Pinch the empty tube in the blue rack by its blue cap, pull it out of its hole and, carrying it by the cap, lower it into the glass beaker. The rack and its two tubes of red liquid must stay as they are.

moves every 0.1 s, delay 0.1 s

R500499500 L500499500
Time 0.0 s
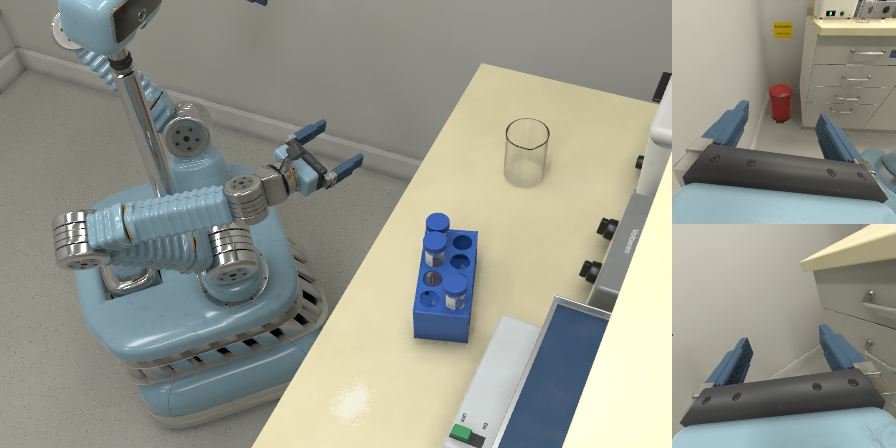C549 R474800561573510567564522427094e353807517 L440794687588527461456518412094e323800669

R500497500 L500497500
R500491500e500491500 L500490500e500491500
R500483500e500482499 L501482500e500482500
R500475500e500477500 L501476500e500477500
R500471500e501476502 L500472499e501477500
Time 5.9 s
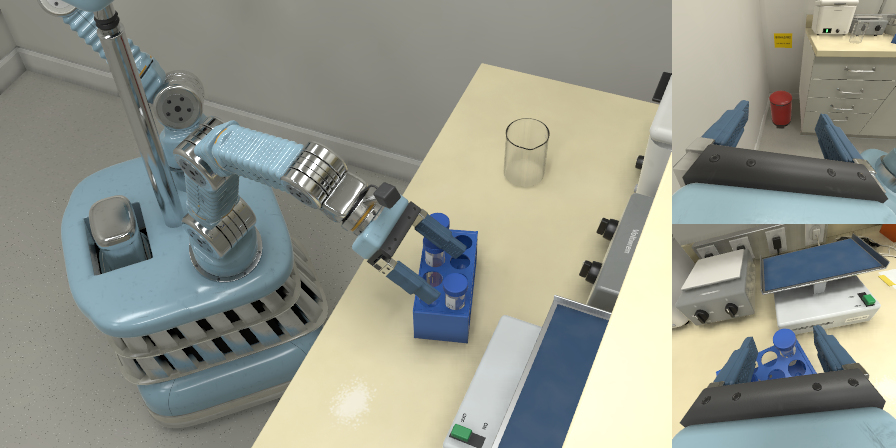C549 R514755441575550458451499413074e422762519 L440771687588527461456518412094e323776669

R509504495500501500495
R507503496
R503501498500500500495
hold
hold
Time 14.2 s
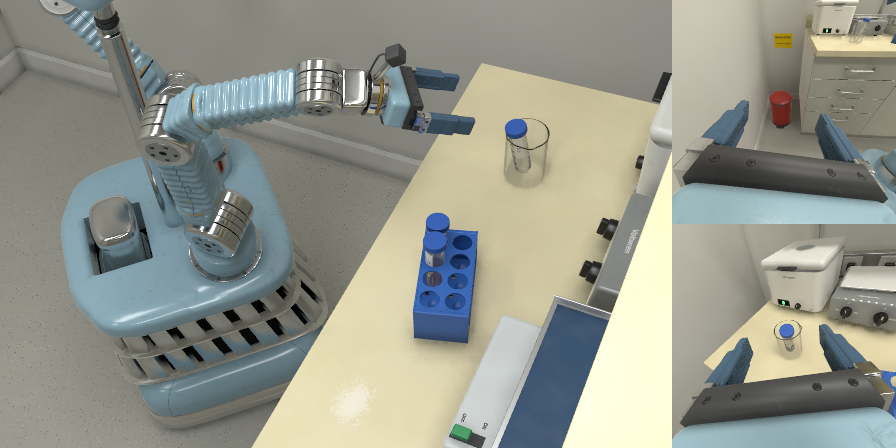C549 R524740514593534512513499401094e404757531 L440771687588527461456518412094e323776669

R489492498
R496496499
hold
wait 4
R501500500
hold
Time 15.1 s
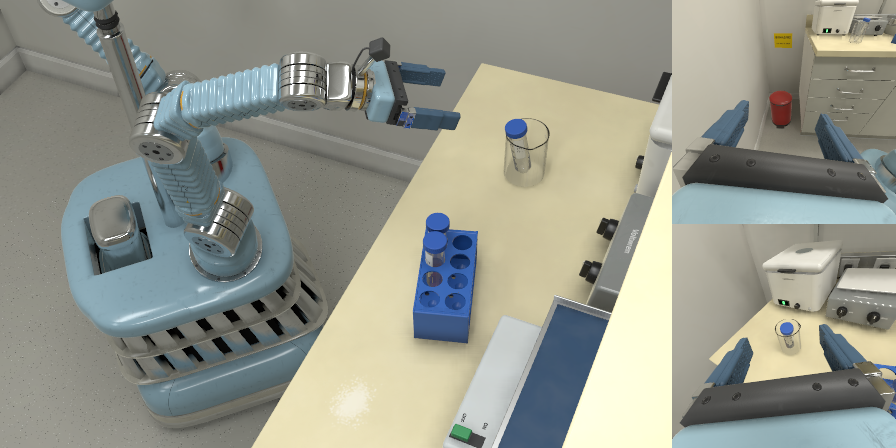C549 R520737514593534512513500401094e401757532 L440771687588527461456518412094e323776668

R500499500
hold
hold
hold
hold
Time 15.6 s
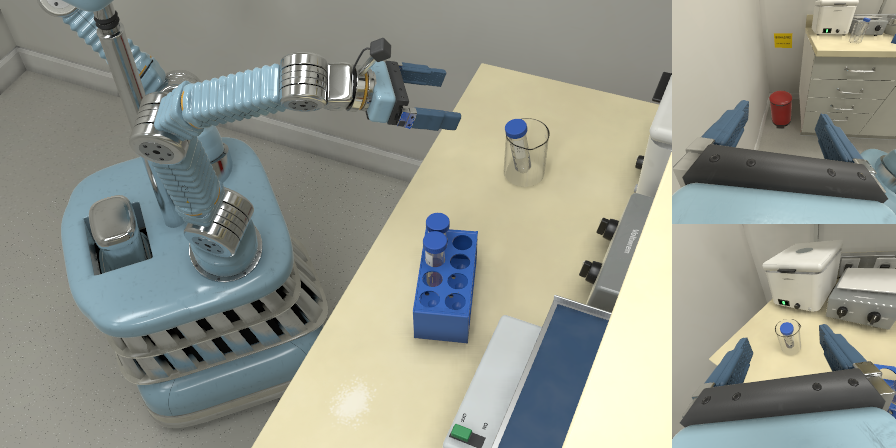C549 R521737514593534512513500401094e401757532 L440771687588527461456518412094e323776668

hold
hold
hold
hold
hold
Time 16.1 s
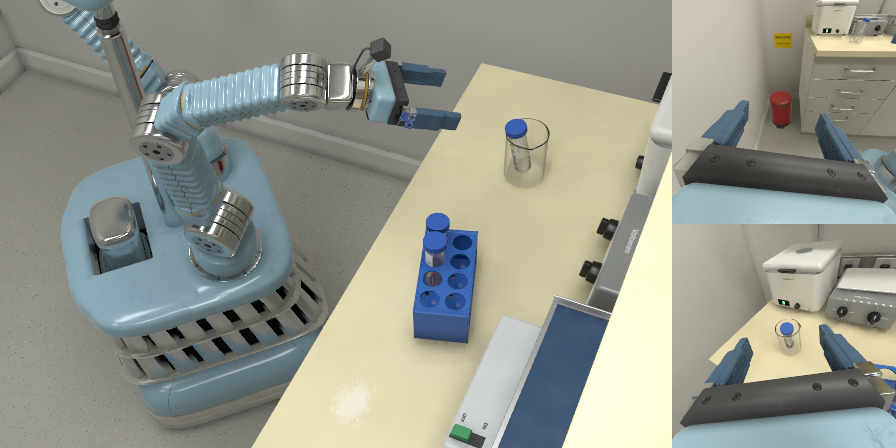C549 R521737514593534512513500401094e401757532 L440771687588527461456518412094e323776668

done
